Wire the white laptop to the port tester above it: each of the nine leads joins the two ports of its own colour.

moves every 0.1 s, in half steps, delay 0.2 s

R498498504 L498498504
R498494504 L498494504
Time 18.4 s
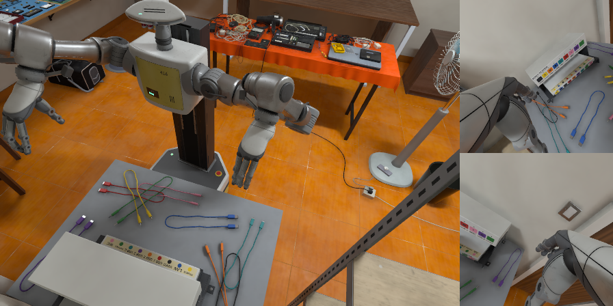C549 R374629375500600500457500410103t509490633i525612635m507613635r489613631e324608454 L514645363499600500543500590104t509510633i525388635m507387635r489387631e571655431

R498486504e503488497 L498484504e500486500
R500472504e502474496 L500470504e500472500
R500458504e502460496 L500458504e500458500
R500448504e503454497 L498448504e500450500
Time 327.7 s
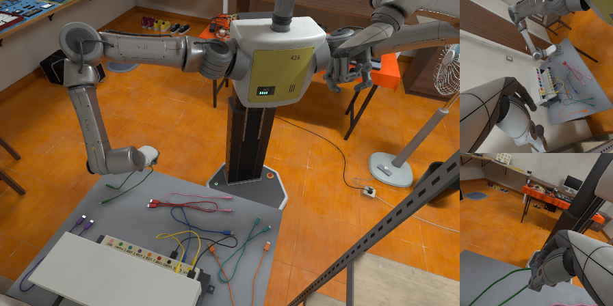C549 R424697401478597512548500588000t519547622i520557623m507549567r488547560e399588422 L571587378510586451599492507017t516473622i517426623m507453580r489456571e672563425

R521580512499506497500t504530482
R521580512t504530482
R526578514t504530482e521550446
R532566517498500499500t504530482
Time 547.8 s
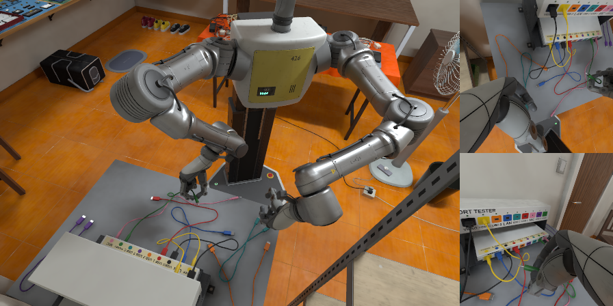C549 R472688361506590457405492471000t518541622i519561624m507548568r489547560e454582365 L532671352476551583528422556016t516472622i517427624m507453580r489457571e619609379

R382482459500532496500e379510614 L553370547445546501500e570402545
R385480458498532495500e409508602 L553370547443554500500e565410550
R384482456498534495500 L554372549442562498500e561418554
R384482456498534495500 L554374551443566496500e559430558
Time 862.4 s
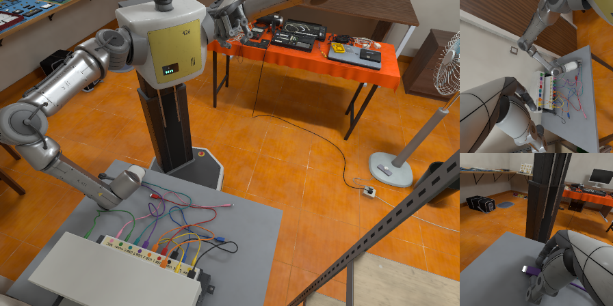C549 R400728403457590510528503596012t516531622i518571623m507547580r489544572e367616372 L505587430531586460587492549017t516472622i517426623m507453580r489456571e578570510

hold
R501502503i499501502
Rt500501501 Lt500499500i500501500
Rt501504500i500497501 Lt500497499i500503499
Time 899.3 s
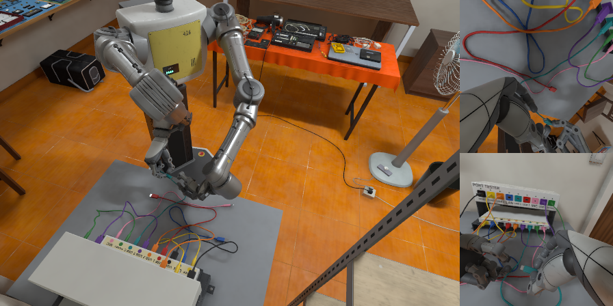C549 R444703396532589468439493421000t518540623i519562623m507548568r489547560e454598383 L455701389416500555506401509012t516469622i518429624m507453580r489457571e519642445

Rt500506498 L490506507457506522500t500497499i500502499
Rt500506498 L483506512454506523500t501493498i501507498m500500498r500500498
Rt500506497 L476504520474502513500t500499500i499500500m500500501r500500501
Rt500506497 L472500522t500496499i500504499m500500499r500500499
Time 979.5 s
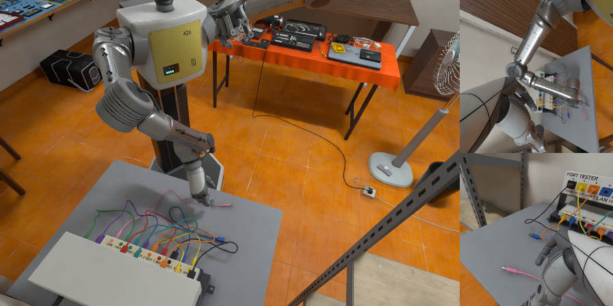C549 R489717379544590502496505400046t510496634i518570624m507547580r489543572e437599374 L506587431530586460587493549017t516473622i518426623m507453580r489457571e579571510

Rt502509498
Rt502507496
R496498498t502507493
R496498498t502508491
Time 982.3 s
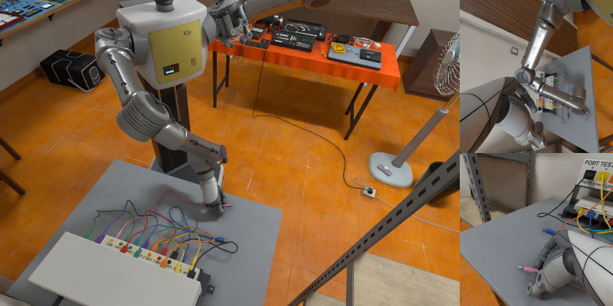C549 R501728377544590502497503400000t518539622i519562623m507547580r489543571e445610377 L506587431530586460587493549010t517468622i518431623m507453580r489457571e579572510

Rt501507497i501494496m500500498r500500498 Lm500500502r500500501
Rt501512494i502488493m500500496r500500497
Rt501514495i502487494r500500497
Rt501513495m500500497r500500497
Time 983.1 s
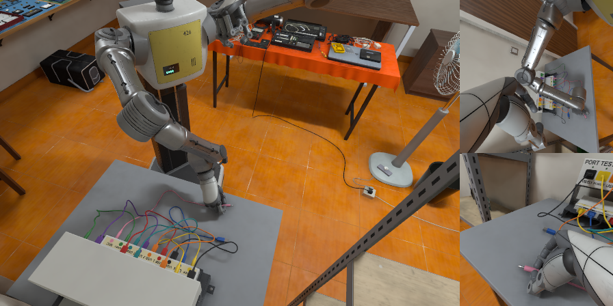C549 R501729377544590502497503400000t518541621i519560622m507547575r489543566e445610377 L506587431530586459587493549010t517468622i518430624m507453580r489457571e579572510

R497490501t501513495m500500497r500501497 L490526484513484506500
R492478503t501511496i502491496m500500497r500501497e500480500 L482552468525470513500
R485462504500504500500t500507498i501495498m500500497e498466499 L472580452538454522500
R471444511500510500500t500505498i501497498m500501498r500501498e490454498 L467602438547442526500
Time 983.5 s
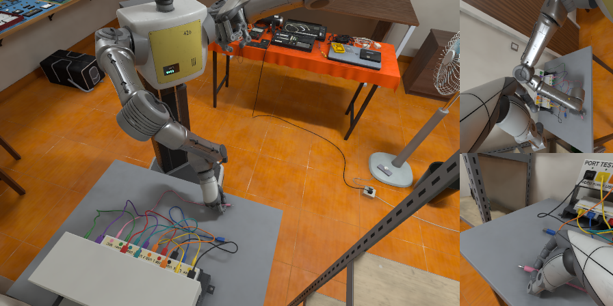C549 R501728377544590502497504400000t518541622i519559622m507547571r489545562e444610377 L505591429530590467583492555011t517468622i518430624m507453580r489457571e578571507

R452430518500516500500t500505498r500502499 L465616433551436528500e465530403
R428428527500522500500t501508497i501494497m500501499 L467622432553434529500
R416424530500528500500t501509497i501492497 L469618433553432529500
R405442535497530501500t500510496i501490496 L470624436555432529500
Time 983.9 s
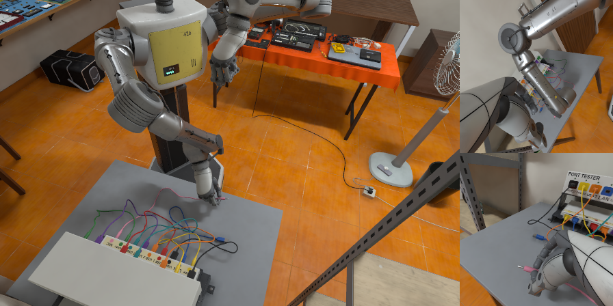C549 R494716379544590498489504401000t518541622i520560622m507548568r489547560e442601376 L498613418517598511557481580011t517468622i518430624m507453580r489457572e572575490

R397458538495532502500t501512495i502489495 L472626437553432529500
R391476540492534503500t501513494i502488494e490516493 L474628437552436526500
R389486541492536503500t501515494i502487493e498530495 L474630437553442524500
R389492540492536503500t501515494 L471628438554448522500
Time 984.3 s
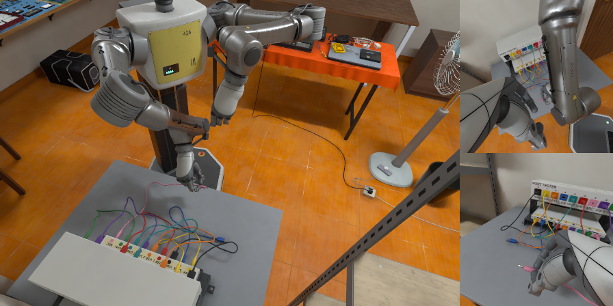C549 R474705386542590487468501405000t518541622i520559623m507548567r489547560e435594374 L491638406483586549523455587011t517468622i518430624m507453580r489457572e565587473

R389494540493536506500t501515494 L468630441553456520500
R403494535493532506500t501515493 L460630449553460518500e423598434
R428496527494524504500t501515493 L452630456552462517500e407600433
R457498518497514503500t501515493 L440626468552462517500
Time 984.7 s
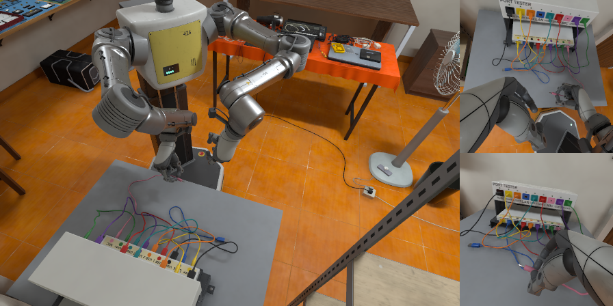C549 R452703393535590473446496416000t518542622i519560623m507548567r489547560e434602372 L484663394452558566505426567011t517468622i518430624m507453580r489457572e555605458

Rt501515494 L429620483552464517500
R495498506t500510496i502491496 L422612497552464517500
R500498504t500506498i501495498 L416598510548466515500
Rt500506497 L424576516541470512500
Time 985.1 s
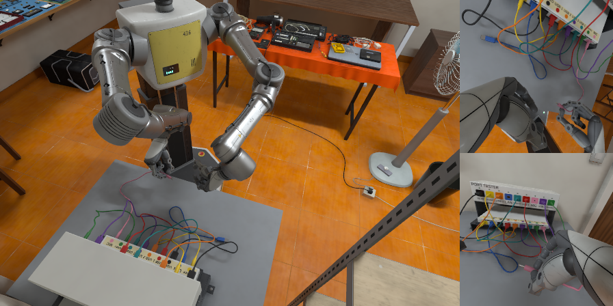C549 R444703395531589468439493421000t518542622i519560623m507548567r489547560e433608372 L470687387429523567502406535011t517468622i518430624m507453580r489457572e535626447

Rt500506497 L446548517527480508500
Rt500506497 L470526513514488504500
Rt500506497 L487510509
Rt500506497 L498500505500498500500
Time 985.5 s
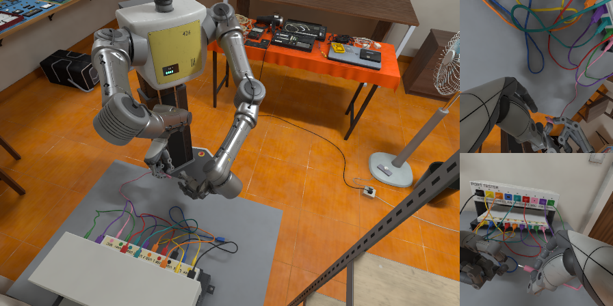C549 R444703395531590468439493421000t518541622i519560623m507548567r489547560e433608372 L456701389417501556506401510011t517468622i518430624m507453580r489457572e521642445

Rt500507497
Rt500507497 L501496503500500500500
Rt500507497
Rt500507497
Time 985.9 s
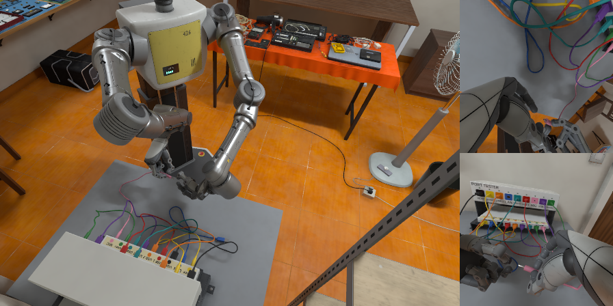C549 R444703395531590468439493421000t518541622i519560623m507548567r489547560e433608372 L455702389416500555506401509011t517468622i518430624m507453580r489457572e520644446

Rt500507497
Rt500507497
Rt500507497
R502498505t500507497
Rt500507497 L502496505
R502498505t500506497
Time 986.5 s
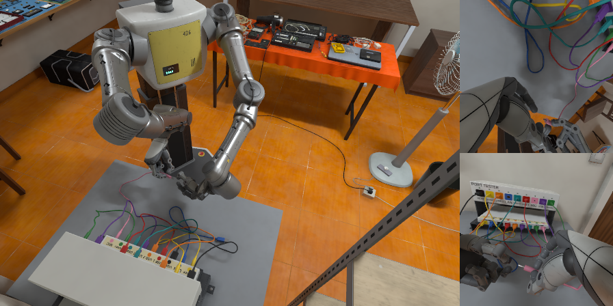C549 R444703395531590468439493421000t518541622i519560623m507548567r489547560e433608372 L455701389416500555506401509011t517468622i518430624m507453580r489457572e520643446

Rt500506497
Rt500507498
Rt500507498 L498498505t500498500i500501500
Rt500507498 L483496514496502489500t500497499i500502499e507482494
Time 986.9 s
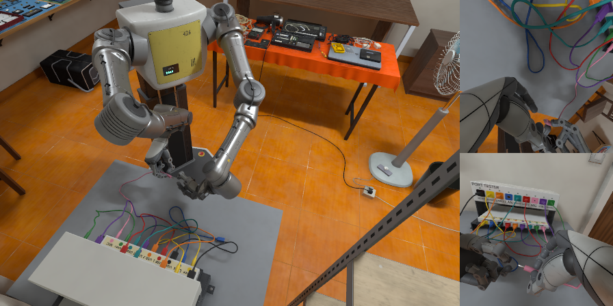C549 R444703395531590468439493421000t518541622i519560623m507548567r489547560e434608372 L455701389416500555506401509011t517468622i518430624m507453580r489457572e520643446

Rt500506497i501494497 L465494524493504477500t501493498i501507498m500500498r500500498
Rt499506497 L461494528t500499500i500501500m500499500r500500499
Rt499506497 L469498525497500492500m500500501r500500501
Rt499507498 L478500519m500500501r500500501
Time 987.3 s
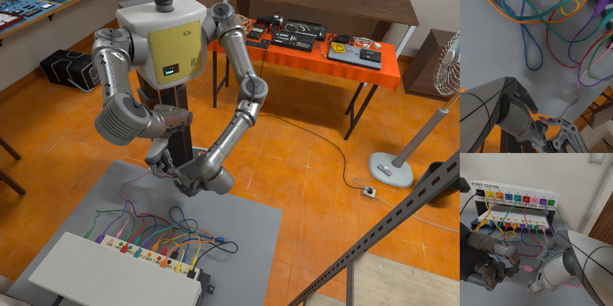C549 R444703395531590468439493421000t518541622i519560623m507548567r489547560e434608372 L451701392418509556497401511004t517464621i519434623m507453579r489456570e523640445

Rt499507498 L485500513
Rt499507498 Lt500501500
Rt499507497
Rt499506497
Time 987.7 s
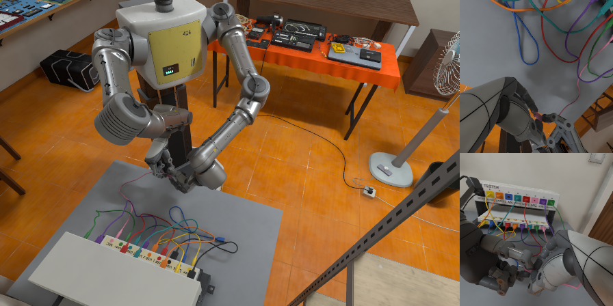C549 R444703395531590468439493421000t518541622i519560623m507548567r489547560e434608372 L446702395418511556495401512007t517466622i518432623m507453580r489457571e525639446

Rt499506497
Rt499507497 Li500501500
Rt499507497 L502498501
Rt499507498 L503500499
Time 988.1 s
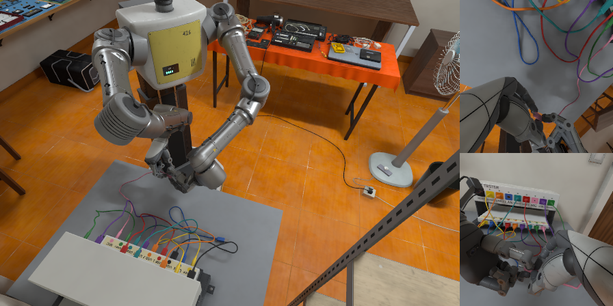C549 R444703395531590468439493421000t518541622i519560623m507548567r489547560e434608372 L446702395418511556495401512008t517466622i518432623m507453580r489457571e525639446

Rt499507498
Rt499507497
Rt499506497
Rt499506497
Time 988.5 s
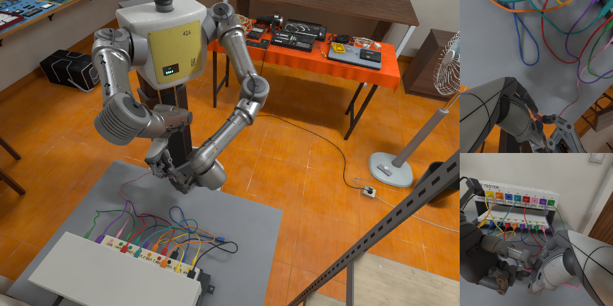C549 R444703395531590468439493421000t518541622i519560623m507548567r489547560e434608372 L446702394418511556495401512007t517466622i518433624m507453580r489457571e524639446

Rt499507497 Lt500499500i500501500
Rt499507497 Lt501495500i500504500
Rt499507498 Li500505500
Rt499507498 Lt501495500i501505500
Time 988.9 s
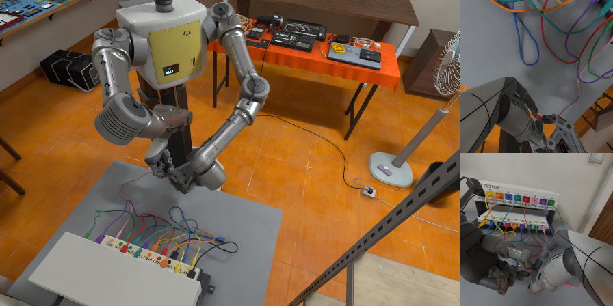C549 R444703395531590468439493421000t518541622i519560623m507548567r489547560e434608372 L446702394418511556495401512007t517466622i518433624m507453580r489457571e524639446

Rt499507497 Lt501495500i501505500
Rt499507497 Lt501495500i500502500
Rt499506497 Lt500497499i500503498
Rt499506497 Lt500494497i501507496m500500497r500500497
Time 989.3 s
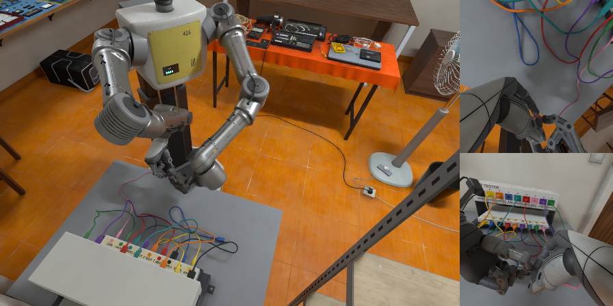C549 R444703395531590468439493421000t518541622i519560623m507548567r489547560e434608372 L446702394418511556495401512000t518460623i519438624m507453580r489457571e524639446

Rt499507497 Lt501490496i502511494
Rt499507497 Lt501491496m500500496r500500497
Rt499507498 Lt501490496m500500497r500500497
Rt499507498 Lt501490496m500500497r500500497
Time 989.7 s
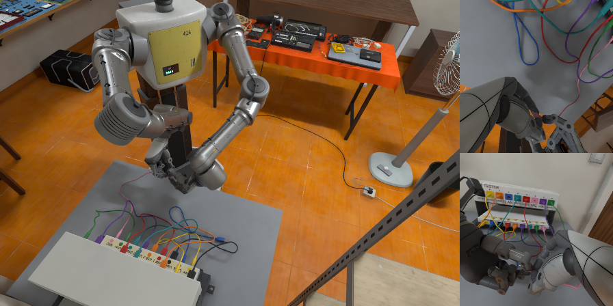C549 R444703395531590468439493421000t518541622i519560623m507548567r489547560e434608372 L446702394418511556495401512000t518459622i519439623m507453577r489456568e524639446

Rt499507497 Lt501490496m500500497r500500497
Rt499506497 Lt501490496m500500497r500499497
Rt499506497 Lt501490496i502510495m500500497r500499497
Rt499507497 Lt501490496m500500497r500499497
Rt499507497 Lt501490497m500500497
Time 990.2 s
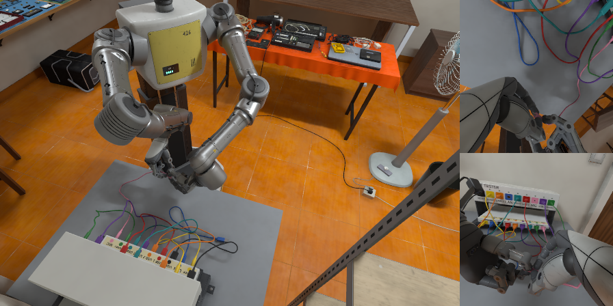C549 R444703395531590468439493421000t518541622i519560623m507548567r489547560e434608372 L446702394418511556495401512000t518459622i519439623m507453573r489456564e524639446

Rt499505498i501496498 Lt501490497m500499498r500499498
Rt499502499i500498499 Lt501490496m500499498
Rt500499500i500501500 Lt501490496m500499499r500498499
Lt501490496
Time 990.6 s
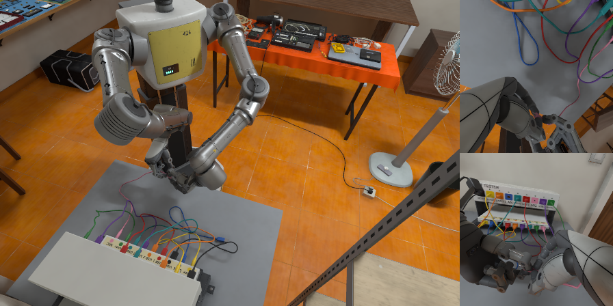C549 R444703395531590468439493421000t518541622i519560623m507548567r489547560e434608372 L446702394418511556495401512000t518459622i519439623m507453569r489455561e524639446

Rt500499500i500501500 Lt501490496
Rt500499500i500501500 Lt501490496
Rt500497500i500503500 Lt501490496
Rt499494500i499507500m500499503r500499503 Lt501490496
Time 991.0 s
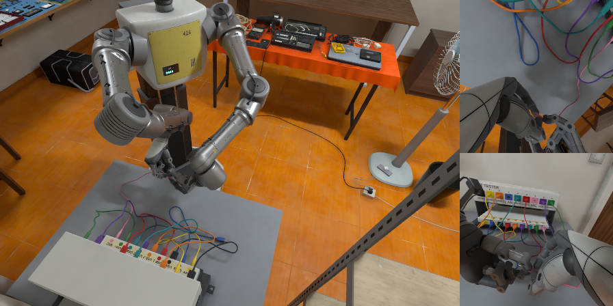C549 R444703395531590468439493421000t518540622i519561623m507548567r489547560e434608372 L446702394418511556495401512000t518459622i519439623m507452568r489453560e524639446

Rt499493500i499507500m500498507r500497506 Lt501490496
Rm500499509r500497507 Lt501490497
Rr500498507 Lt501491497
Rm499501505 Lt501490496
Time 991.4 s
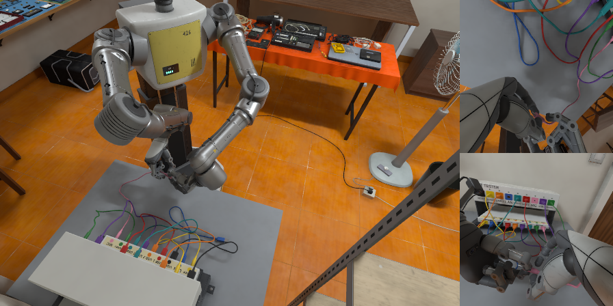C549 R444703395531590468439493421008t517533622i518568623m507546573r489545565e434608372 L446702394418511556495401512000t518459622i519439623m507452568r489453560e524639446

Rr500500503 Lt501490496
Rm500500502 Lt501490496
Lt500490496
R498494505498502499500m500500501 L501500503503500512500t500490496
R492488507499504497500 L501504503505500522500t500490497
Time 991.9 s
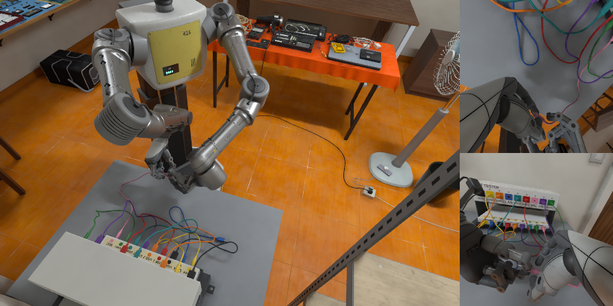C549 R444703395531590468439493421010t517532622i518570623m507547579r489544571e434608372 L446702394418511556495401512000t518459622i519439623m507452568r489453560e524639446

R494490508501504498500 L500504504505500518500t500490497
L500500504503500508500t500490496
Lt500490496
Lt500490496
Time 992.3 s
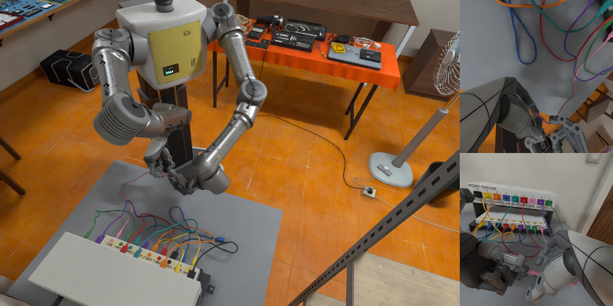C549 R443701396532589468437494422010t517532622i518570623m507547580r489544571e433608371 L446702394417501556505401509000t518459622i519439623m507452568r489453560e522644447

Lt500490496
Rt499497503i499504504 Lt500490496
Rt497487510i498517511 Lt500490496
Rt494472512i498531511 Lt500490496
Rt494465506i500533505 Lt500490497
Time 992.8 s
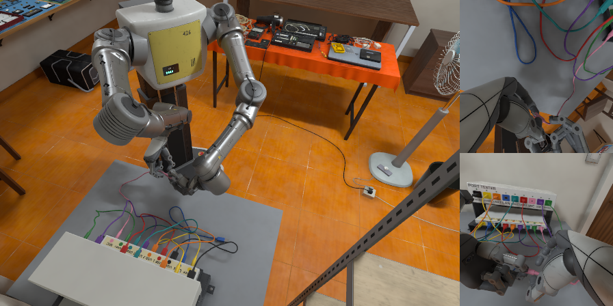C549 R443701396531589468437494423012t516531623i518571625m507547580r489544571e433608372 L446702394417500556506401509000t518459622i519439623m507452568r489453560e522644447

Rt496474501i501520501 Lt500490497
Ri500511499 Lt500490496
Rt499495499 Lt500490496
Lt500490496
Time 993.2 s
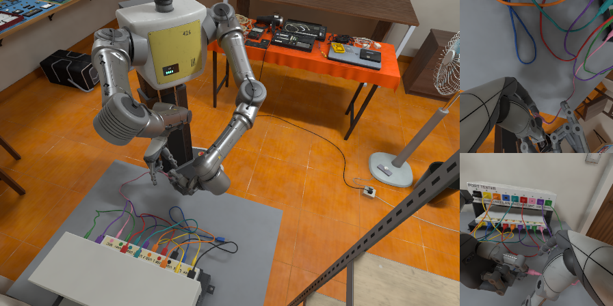C549 R443701396531589468437494423066t510495634i517608635m507547580r489544571e433608372 L446702394417500556506401509000t518459622i519439623m507452568r489453560e522644447

Rt500501500i500499500 Lt500490496
Rt501506500i500496501 Lt500490496
R501498503499500502500t501509500i500493500 Lt500490496
Rt502510500i500493500 Lt500490496
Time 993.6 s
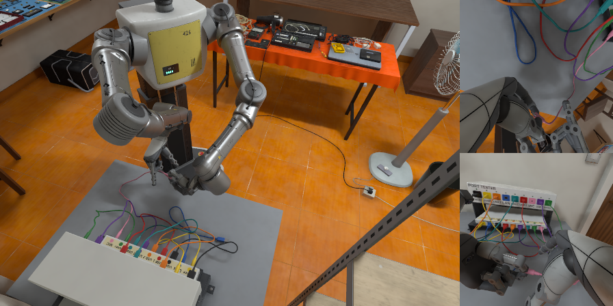C549 R443701396531589468437494423069t509492634i516609635m507547580r489544571e433608372 L447702394417500556506401509000t518459622i519439623m507452568r489453560e522644447

Rt502509500i500493499 Lt500490496
Rt502510500i500492499 Lt500490497
Rt502510500i500491499 Lt500490497
Rt502511500i500490500 Lt500490496
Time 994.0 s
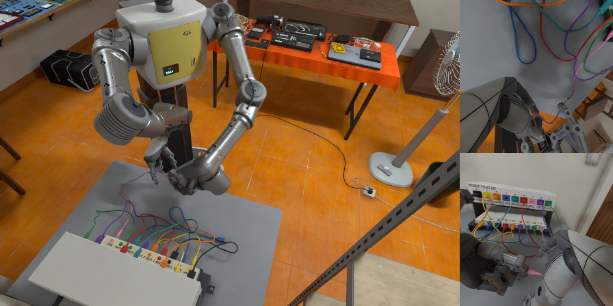C549 R443701396531589467437493423052t511505634i516598636m507547580r489544571e433608372 L447702394417500556506401509000t518459622i519439623m507452568r489453560e522644447

Rt502511500i500490500 Lt500490496
Rt502510500i500490500 Lt500490496
Rt501508500i500490500 Lt500490496
Rt501507500i500489500 Lt500490496
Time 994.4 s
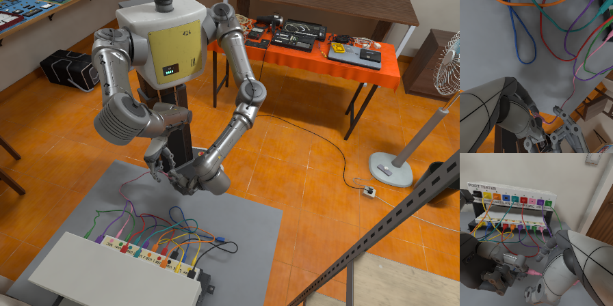C549 R443701396531589467437493423031t513518634i516585635m507547580r489544571e433608372 L446702394417500556506401509000t518459622i519439623m507452568r489453560e522644447

Rt501506500i500489500 Lt500490496
Rt501507500i500496500 Lt500490496
Rt501503500i500496500 Lt500490496
Rt500502500i500497500 Lt500490497
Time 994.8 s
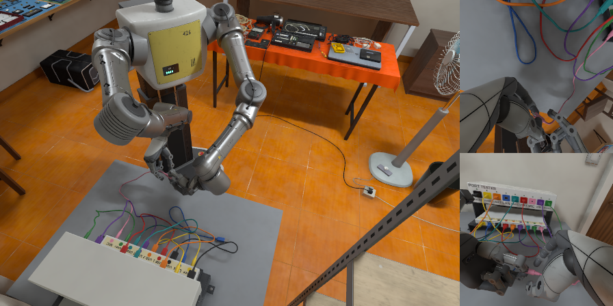C549 R443701396531589467437493423016t515527634i516572635m507547580r489544571e433608372 L446702394417500556506401509000t518459622i519439623m507452568r489453560e522644447

Rt501502500 Lt500490497
Rt500500501i499500500 Lt500490496
Rt500504499i500495499 Lt500490496
Rt500501500i500498500 Lt500490496
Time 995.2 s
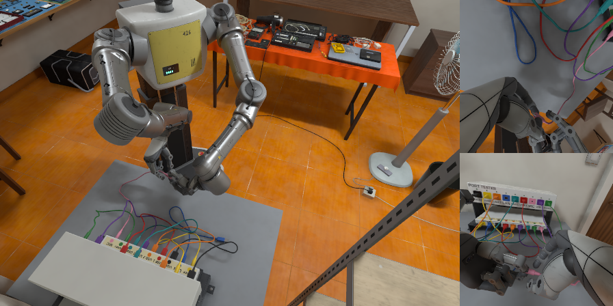C549 R443701396531589467437493423011t515531634i517570635m507547580r489544571e433608372 L446702394417500556506401509000t518459622i519439623m507452568r489453560e522644447

R502500501501502503500t501504500i501496500 Lt500490496
Ri500497501 Lt500490496
R502498501502502501500t500503500i500496500 Lt500490496
R501498503t500504500i500495500 Lt500490496
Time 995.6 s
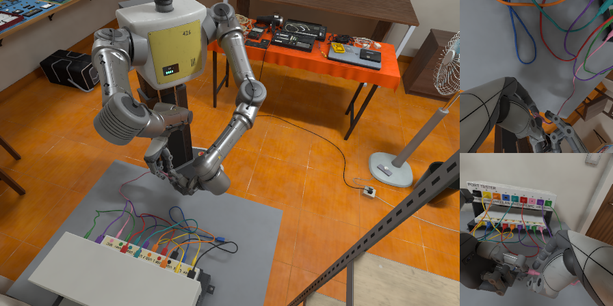C549 R443702396530590468436493423007t516533634i517566635m507547580r489544571e433608372 L446702394417500556506401509000t518459622i519439623m507452568r489453560e522644447

Ri501494500 Lt500490496
Rt501504500i501495500 Lt500490496
Rt500504500i500498499 Lt500490497
Rt500503499i501494498 Lt500490497
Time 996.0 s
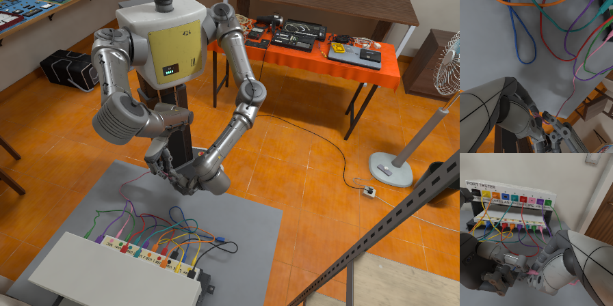C549 R444702396529590468436494423001t516537634i517561636m507547580r489544571e433607371 L446702394417500556506401509000t518459622i519439623m507452568r489453560e522644447

Rt501513495i502485494m500500498r500500498 Lt500490496
Rt502521492i504476490m500500496r500500497 Lt500490496
Rt502524490i505474488r500500497 Lt500490496
Rt502523490m500500497r500500497 Lt500490496
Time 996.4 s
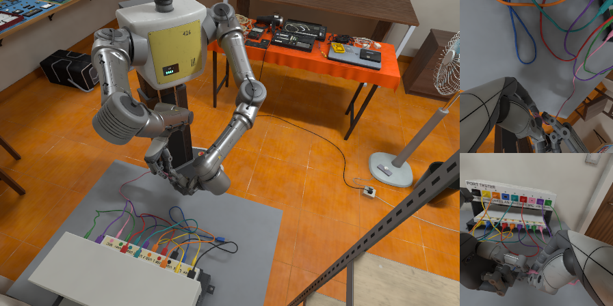C549 R444702396529590468436494423000t517539634i517559635m507547579r489544570e433607371 L447702394417500556506401509000t518459622i519439623m507452568r489453560e522644447

Rt502519493i503478491m500500497r500500497 Lt500490496
Rt501512496i502485494 Lt500490496
Rt500505499i501494498m500500501r500500501 Lt500490497
Rt500501500i501500500r500500502 Lt500490497
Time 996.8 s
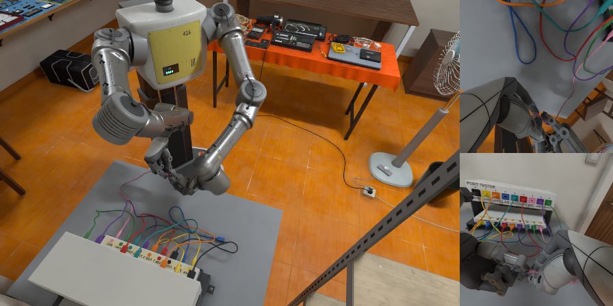C549 R444702396529590468436494423000t517539634i517559636m507547574r489544566e433607371 L447702394417500556506401509000t518459622i519439623m507452568r489453560e522644447

Rt500500499i501501500 Lt500490496
Rt500500499 Lt500490496
Ri500500499 Lt500490496
Rt500498500i500502499 Lt500490496
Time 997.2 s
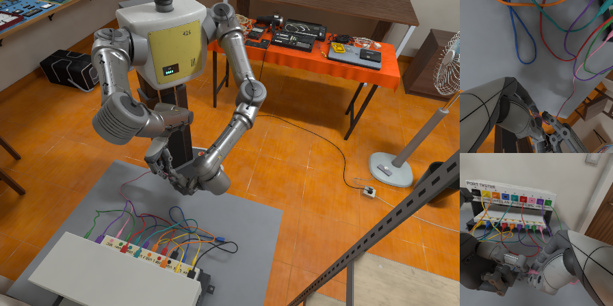C549 R444702396529590468436494423000t517538634i518561636m507547576r489544567e433607371 L447702394417500556506401509000t518459622i519439623m507452568r489453560e522644447

Rt499497500i499503499 Lt500490496
Lt500490497
Rt500499500i499502500m500500501r500500501 Lt500490497
Ri499503501m500500502r500500502 Lt500490496
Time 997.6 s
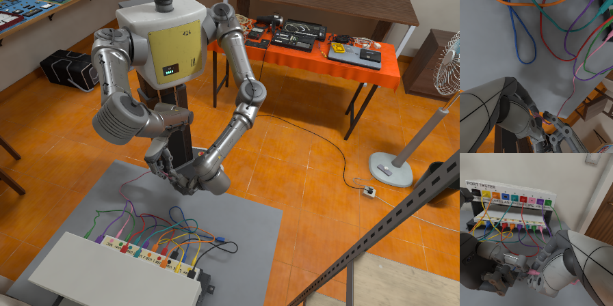C549 R444702396529590468436494423004t516535633i518563635m507547576r489544567e433607371 L446702394417500556506401509000t518459622i519439623m507452568r489453560e522644447

R501494503502500505500t500500501m500500502r500500503 Lt500490496
R501492503504502506500m500500502 Lt500490496
R503494503504502506500m500500502r500500502 Lt500490496
Rm500500502 Lt500490496
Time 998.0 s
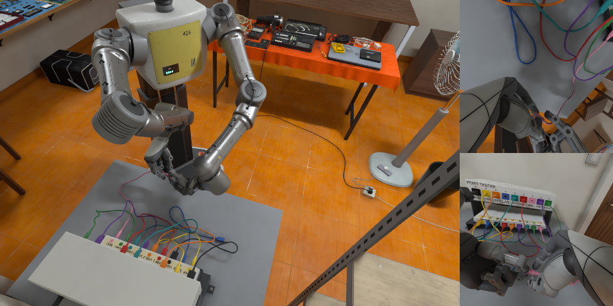C549 R443701396527591469436493423006t516535634i517566636m507547578r489544570e433607371 L446702394417500556506401509000t518459622i519439623m507452568r489453560e522644447

R501498503 Lt500490496
Lt500490497
Lt500490497
Lt500490496
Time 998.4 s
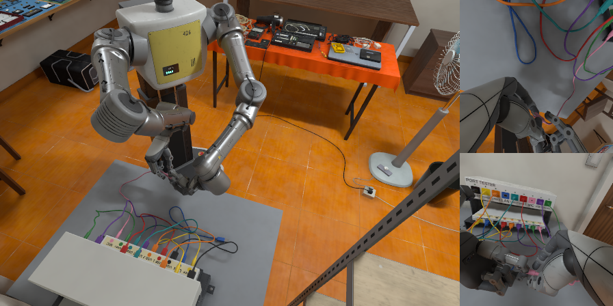C549 R444701396525592470436493424006t516535634i517567636m507547580r489544571e433605371 L447702394417500556506401509000t518459622i519439623m507452568r489453560e522644447

Rt500504500i500496500 Lt500490496
Rt501505500i501494500 Lt500490496
Rt501505500i501493500 Lt500490496
Rt501505500i501493500 Lt500490496
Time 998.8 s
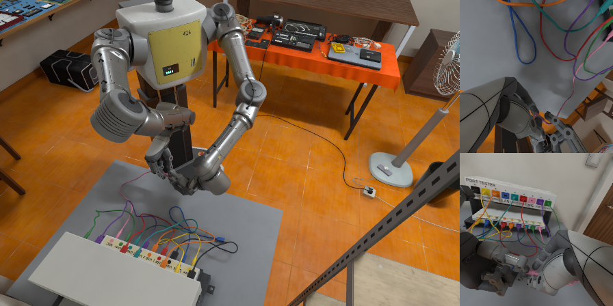C549 R444701396526592470436493424003t516537635i517565636m507547580r489544571e432605371 L446702394417500556506401509000t518459622i519439623m507452568r489453560e522644447

Rt501505498i501494498 Lt500490496
Rt501514495i502485494m500500497r500500498 Lt500490496
Rt502523490i504477489r500500497 Lt500490496
Rt503525489i505476488m500500496r500500497 Lt500490497
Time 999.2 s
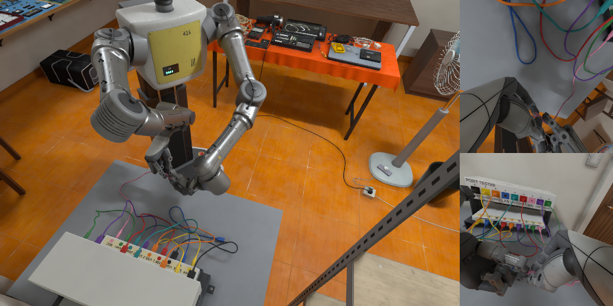C549 R444701396526592470436493424000t517539635i517561636m507547580r489544571e432605371 L447702394417500556506401509000t518459622i519439623m507452568r489453560e522644447

Rt503526489i505475488m500500497r500500497 Lt500490497
Rt503525490m500500497r500500497 Lt500490496
Rt503525490m500500497r500500497 Lt500490496
Rt503526490m500500497r500501497 Lt500490496i502510496
